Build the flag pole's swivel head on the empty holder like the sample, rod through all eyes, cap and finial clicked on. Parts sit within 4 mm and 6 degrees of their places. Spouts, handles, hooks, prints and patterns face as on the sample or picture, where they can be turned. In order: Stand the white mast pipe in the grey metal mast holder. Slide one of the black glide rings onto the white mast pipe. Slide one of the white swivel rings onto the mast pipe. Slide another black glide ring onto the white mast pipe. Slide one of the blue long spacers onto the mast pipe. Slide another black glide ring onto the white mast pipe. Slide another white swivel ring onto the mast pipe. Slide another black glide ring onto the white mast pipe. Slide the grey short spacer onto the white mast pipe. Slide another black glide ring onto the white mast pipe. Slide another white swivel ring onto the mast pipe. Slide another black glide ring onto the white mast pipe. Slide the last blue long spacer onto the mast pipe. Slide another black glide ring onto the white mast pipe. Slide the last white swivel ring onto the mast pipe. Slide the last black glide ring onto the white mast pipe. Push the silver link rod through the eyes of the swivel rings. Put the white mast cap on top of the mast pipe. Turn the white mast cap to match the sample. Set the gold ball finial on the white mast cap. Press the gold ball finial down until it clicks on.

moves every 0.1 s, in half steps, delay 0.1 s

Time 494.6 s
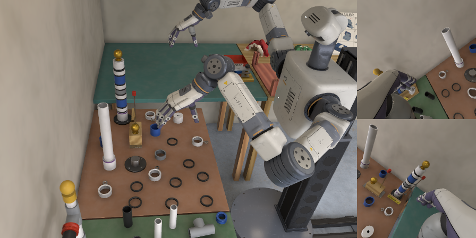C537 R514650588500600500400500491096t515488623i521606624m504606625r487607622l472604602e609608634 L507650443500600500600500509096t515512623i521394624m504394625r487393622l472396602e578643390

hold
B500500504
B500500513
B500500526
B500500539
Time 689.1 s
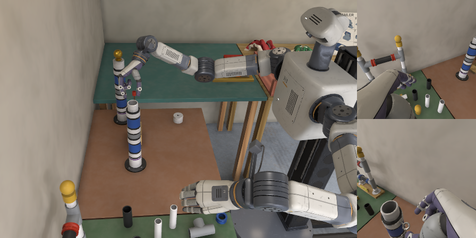C537 R461671517517579441405499470022t515521624i515573625m506544574r490541566l479539560e542678581 L526662381500585553600501499096t515512623i521394624m504394625r487393622l472396602e622658368

R498518607492534497500t501514497i502486497m500500497r500500498l500500498
R500524605494532499500t499495501i499505501m500500501r500500501l500500501
R501532599494530499500e543532567
R501536589496528499500
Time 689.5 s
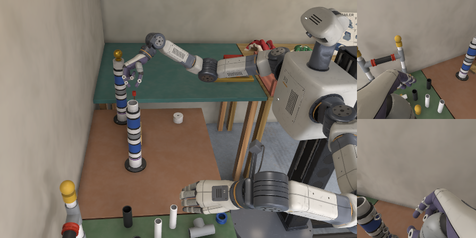C537 R460675538504576435400499493011t515528623i516566624m506543573r490540565l479539559e550685594 L526662381500585553600501499096t515512623i521394624m504394625r487393622l472396602e623658368

R502536562498522500500
R502530534500514500500
R502520514
R499508504500502500500
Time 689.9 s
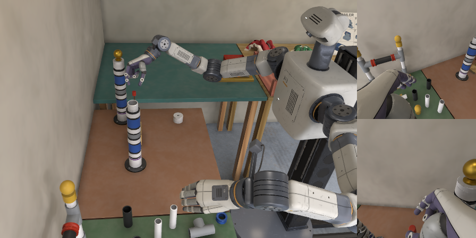C537 R460682550495575433400499507020t515522624i515572625m506544574r490541566l479539560e555689600 L526662381500585553600501499096t515512623i521394624m504394625r487393622l472396602e623658368

hold
hold
hold
R501510490
R502520482t501506500i500496500
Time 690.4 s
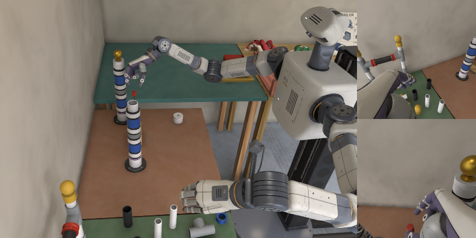C537 R460682550494574433400499507020t515522624i515572625m506544574r490541566l479539560e555690600 L526662381500585553600501499096t515512623i521394624m504394625r487393622l472396602e623658368

R502534482
R501540490
R499536496t500503500i500496500
R500526498t500499500i500498500
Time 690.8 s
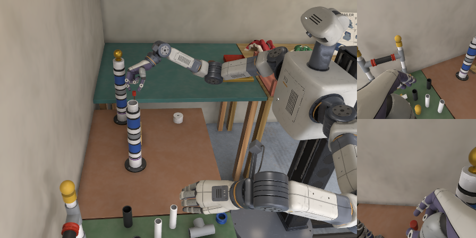C537 R460689547495575434400499507013t515528624i516568625m506544574r490541566l479539560e557693599 L526662381500585553600501499096t515512623i521394624m504394625r487393622l472396602e623658368

R500512500t500504499i500496499r500500499
R500504500t500501500i500498500r499500500
Rt500503499i500497499
Rt500502501i500498501r500500501
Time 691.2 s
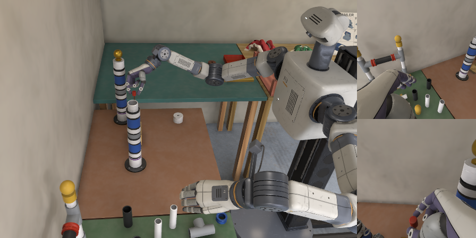C537 R460691547494574433400499507009t515530624i516564625m506544574r490540566l479539560e557694599 L526662381500585553600501499096t515512623i521394624m504394625r487393622l472396602e623658368

Rt500503501i500497501
hold
Rt499505500i500494500
Rt500502499i500497499
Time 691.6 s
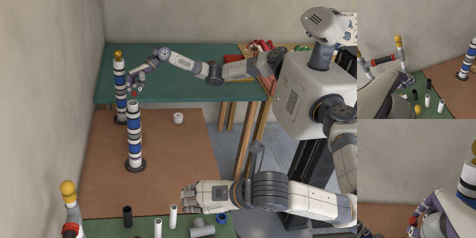C537 R460691547495574433400499507005t515532625i516562626m506544574r490540566l479539560e557694599 L526662381500585553600501499096t515512623i521394624m504394625r487393622l472396602e623658368

Rt500506498i501493498r500500499l500500499
Rt501510496i502490496m500500497r500500497l500500497
Rt501513496i502488496l501500497
Rm500500497r500500497
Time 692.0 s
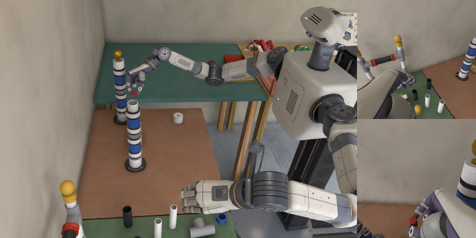C537 R460691547495575434400499507004t515533624i516560625m506544571r490540564l479539557e557694599 L526662381500585553600501499096t515512623i521394624m504394625r487393622l472396602e623658368

Rm500500497r500500497l501501498
Rm500500497r500500497l500500498
Rm500500497r500500497l500500498
Rm500500497r500500497l500500498
hold
R500492500m500500497r500501497l500501498
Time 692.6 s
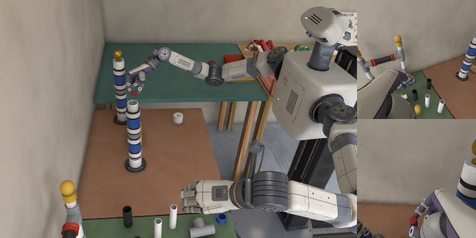C537 R460691547495574434400499507004t515533624i516560625m507544567r490540559l479540554e558694599 L526662381500585553600501499096t515512623i521394624m504394625r487393622l472396602e623658368

R500476500
R500460500t502512497m500500497l500501498
R500450500m500501498r499501499
R500446500
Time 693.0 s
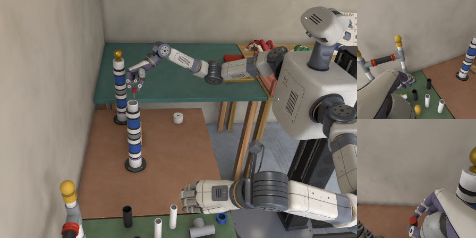C537 R460683547494574433400499507004t515533624i516560625m507545563r490542557l478541551e556691599 L526662381500585553600501499096t515512623i521394624m504394625r487393622l472396602e623658368

R500444500
R500442498r500501499l500501500
R501438494500498500500
R502424484500494500500
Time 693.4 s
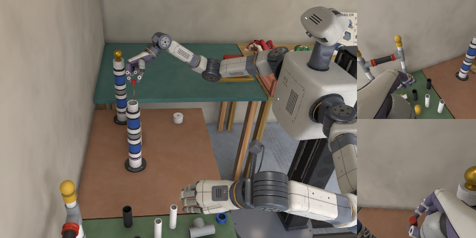C537 R460673546495574434400499507004t516533624i516560625m507545563r490542556l478542551e552685598 L526662381500585553600501499096t515512623i521394624m504394625r487393622l472396602e623658368

R502408469500494500500
R504396457500494500500
R506394451
R507394447
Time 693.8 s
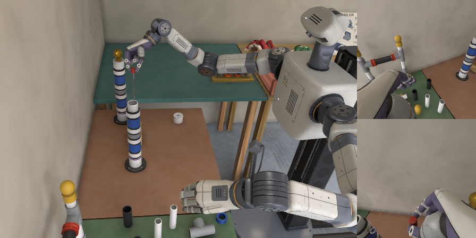C537 R461654539497574433400499503004t516533624i516560625m507545563r490543556l478542551e545674592 L526662381500585553600501499096t515512623i521394624m504394625r487393622l472396602e623658368

R507396445
R506396441500498500500
R506398439
R508400436
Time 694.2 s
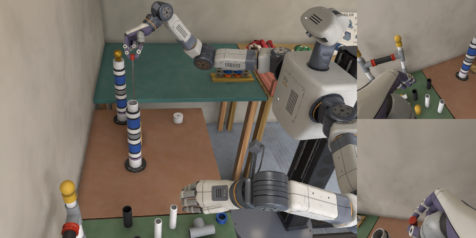C537 R462631526498574433400500502004t516533624i516560625m507545563r490543556l478542551e539659582 L526662381500585553600501499096t515512623i521394624m504394625r487393622l472396602e623658368

R507402432498498500500
R507414429498494500500
R507434427500490500500
R504464435502490502500
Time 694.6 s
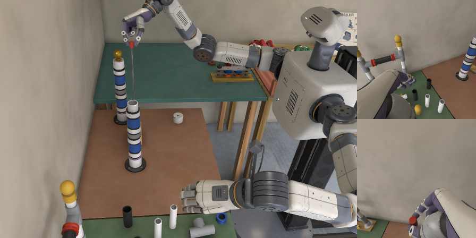C537 R464616513501574433400500498004t516533624i516560625m507545563r490543556l478542551e537644570 L526662381500585553600501499096t515512623i521394624m504394625r487393622l472396602e623658368

R502492451500490502500
R498510472498492500500
hold
hold
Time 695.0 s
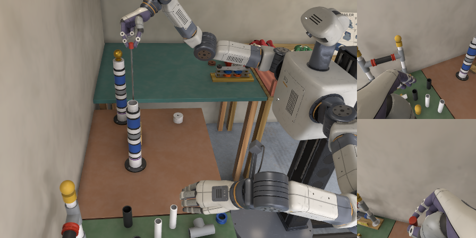C537 R464616506504574433400499493004t516533624i516560625m507545563r490543556l478542551e537642566 L526662381500585553600501499096t515512623i521394624m504394625r487393622l472396602e623658368

hold
hold
hold
hold
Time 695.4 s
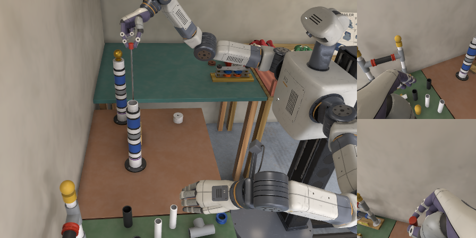C537 R464616506504574433400499493004t516533624i516560625m507545563r490543556l478542551e537642566 L526662381500585553600501499096t515512623i521394624m504394625r487393622l472396602e623658368

R498506502
R498510502502500500500
R496512503
R496510501502500498500
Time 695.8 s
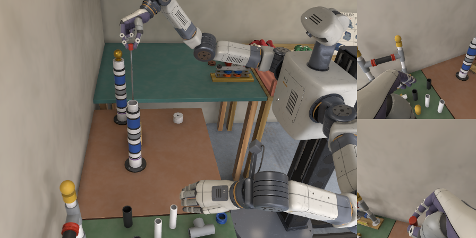C537 R463617507504575433400499493004t516533624i516560625m507545563r490543556l478542551e537643566 L526662381500585553600501499096t515512623i521394624m504394625r487393622l472396602e623658368

R496508501500500498500
hold
hold
hold
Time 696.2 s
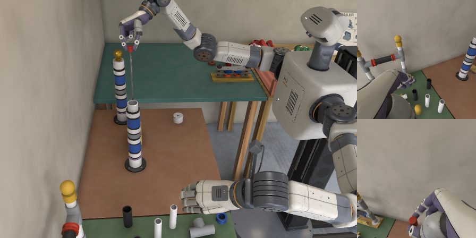C537 R463618507505574433400500493004t516533624i516560625m507545563r490543556l478542551e537643566 L526662381500585553600501499096t515512623i521394624m504394625r487393622l472396602e623658368

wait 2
R502500500498500500500
hold
R502500500498500502500
hold
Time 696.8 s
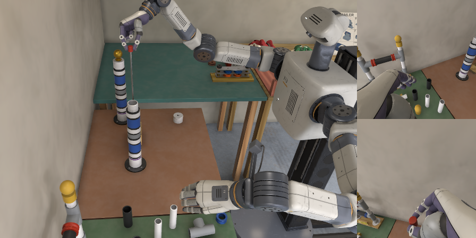C537 R463618507505574433400500493004t516533624i516560625m507545563r490543556l478542551e536644566 L526662381500585553600501499096t515512623i521394624m504394625r487393622l472396602e623658368

hold
hold
hold
hold
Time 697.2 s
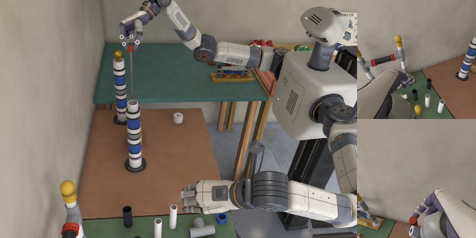C537 R463618507504574433400499493004t516533624i516560625m507545563r490543556l478542551e536644566 L526662381500585553600501499096t515512623i521394624m504394625r487393622l472396602e623658368

R498500502500500498500
hold
hold
hold
hold
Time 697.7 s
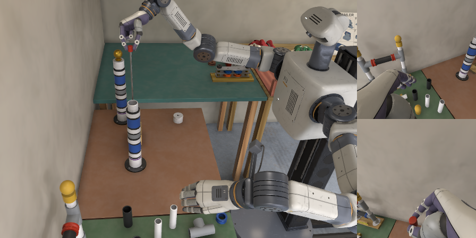C537 R463618507505574432400500493004t516533624i516560625m507545563r490543556l478542551e537644566 L526662381500585553600501499096t515512623i521394624m504394625r487393622l472396602e623658368

hold
hold
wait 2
R500506500
R500512500
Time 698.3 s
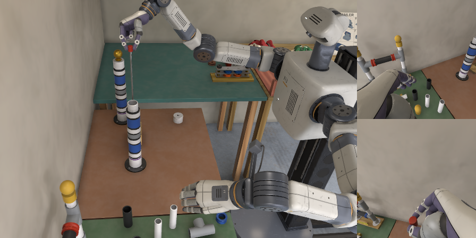C537 R463619507505574433400500493004t516533624i516560625m507545563r490543556l478542551e536644566 L526662381500585553600501499096t515512623i521394624m504394625r487393622l472396602e623658368

R500518500
R500524500
R500538500e498528516
R500552500
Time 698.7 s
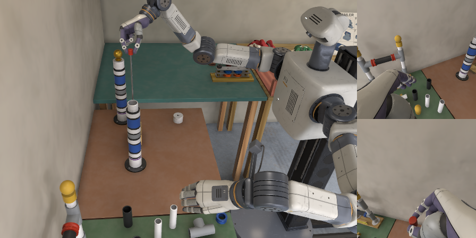C537 R463623507505574433400500493004t516533624i516560625m507545563r490543556l478542551e536648568 L526662381500585553600501499096t515512623i521394624m504394625r487393622l472396602e623658368

R502568500
R502574500
R502566500
R500554500
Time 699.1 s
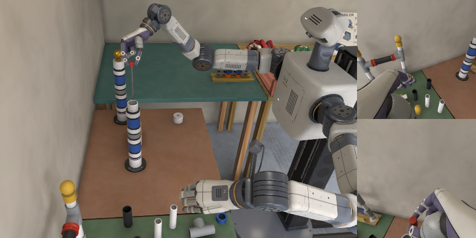C537 R463638507505574432400500493004t516533624i516560625m507545563r490543556l478542551e537660572 L526662381500585553600501499096t515512623i521394624m504394625r487393622l472396602e622658368

R500552500
R498560500
R498562500
R498558500
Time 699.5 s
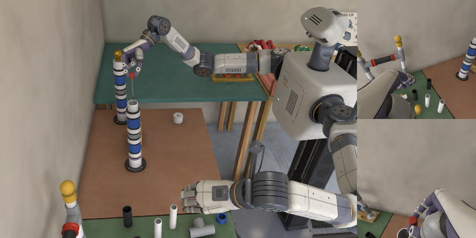C537 R463648507505574433400500493004t516533624i516560625m507545563r490543556l478542551e538669574 L526662381500585553600501499096t515512623i521394624m504394625r487393622l472396602e622658368

R496552499
R492550497
R481558494
R475570493
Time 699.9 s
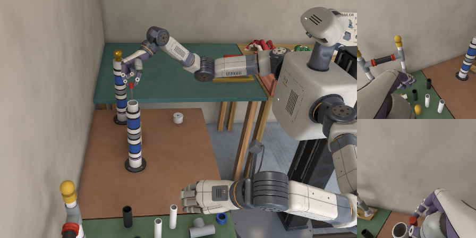C537 R461659506505574432400500493004t516533624i516560625m507545563r490543556l478542551e540675574 L526662381500585553600501499096t515512623i521394624m504394625r487393622l472396602e622658368

R481564494
R494548499
R500526500
hold
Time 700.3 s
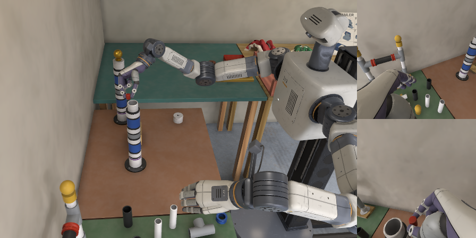C537 R459669506505574432400500493004t516533625i516561625m507545563r490543556l478542551e542680574 L526662381500585553600501499096t515512623i521394624m504394625r487393622l472396602e622658368

hold
hold
R500500500500500502500t501514495i502487496
R500500500501500504500t501520493i503482494
R502500500501500506500i503481493
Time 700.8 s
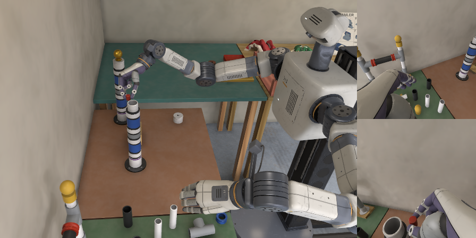C537 R459669505504574433400498493003t517535624i516561626m507545563r490543556l478542551e542681574 L526662381500585553600501499096t515512623i521394624m504394625r487393622l472396602e622658368

R502500500501500506500t501520493i503479492r500501500
R500500500499500506500t501519493
R500500500499500506500
R500498500499500506500
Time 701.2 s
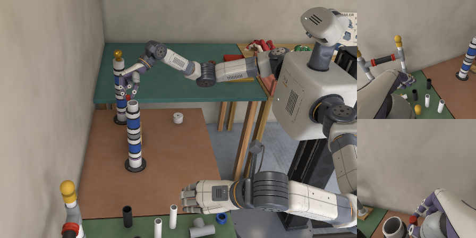C537 R459670505501574432400495493003t517535624i515561626m507545563r490543556l478542551e542682575 L526662381500585553600501499096t515512623i521394624m504394625r487393622l472396602e622658368

hold
R500500500501500504500
hold
hold
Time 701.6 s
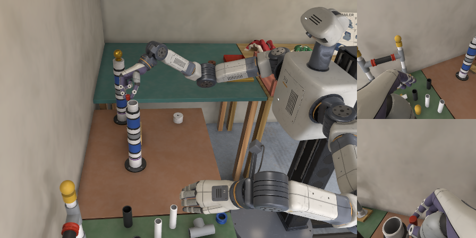C537 R459669505499574433401492493003t517535624i515561626m507545563r490543556l478542551e543683576 L526662381500585553600501499096t515512623i521394624m504394625r487393622l472396602e622658368

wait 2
Li499500500m500507500r500502500
Li497500500m500533494r500520501l501508504
Rt499519493 Li495500500m501555473r501552487l503537506
Li495500500m502551457r502562458l507561486
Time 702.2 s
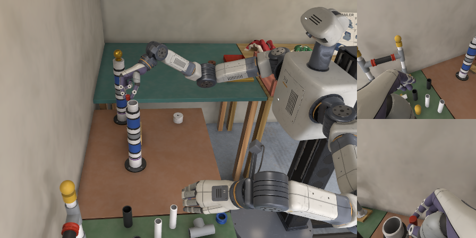C537 R459669505499574433401492493003t517535624i515561626m507545563r490543556l478542551e543683576 L526662381500585553600501499086t515512623i518395624m504428618r488418621l473408608e622658368

Lm502528461r502542447l506554460
Lm501509478r502515460l505527455
Lm501503491r501502486l501504473
Lm500501494r500500498l500500491
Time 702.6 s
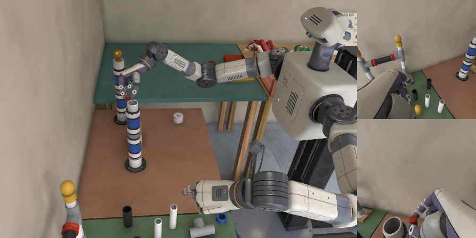C537 R459669505499574433401492493003t517535624i515561626m507545563r490543556l478542551e543683576 L526662381500585553600501499072t515512623i515395624m506457578r490461569l479461564e622658368

Lt500497501i500506501m500500496r500500497l500499495
L495506509502500500500t500488502i500517502r500499497
L487514522504500499500t500489501i500517501
L473526544506498499500t500487500i500512500
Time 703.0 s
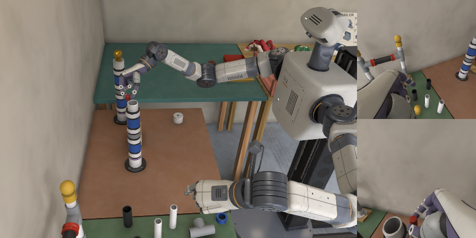C537 R459669505499574433401492493003t517535624i515561626m507545563r490543556l478542551e543683576 L525663382500584554600501499055t515503625i515409626m506457574r490460566l479461560e622658368

L460536564508498499500t500491500
L452544581508498501500t500496500i500506500r500500499
L449546587508498501500t500497500i500500501
L447546588508498501500t500498500i500499500
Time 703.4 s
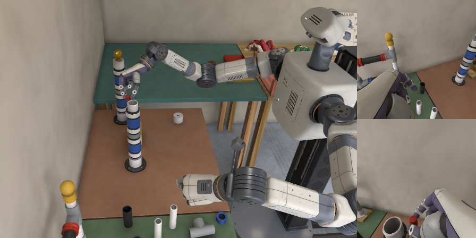C537 R459669505499574433401492493003t517535624i515561626m507545563r490543556l478542551e543683576 L516671397499581559600501500044t515495625i515416625m506457574r490460566l479461560e617663370

Rt498518493i504478491 L447546588510498501500e462518515
L447548588510498501500e460522519
L449546587510496501500r500500501e456526522
L447548590510496501500e453530526
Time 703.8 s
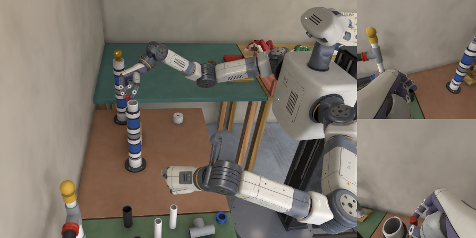C537 R459669505499574433401492493003t516535624i515561626m507545563r490543556l478542551e543683576 L505680415498577564600501502043t515493625i515414625m506457574r490460566l479461560e609668373

L447548588512496500500
L447546586514496500500
L447550586514496500500
R500500502 L447548586514496502500
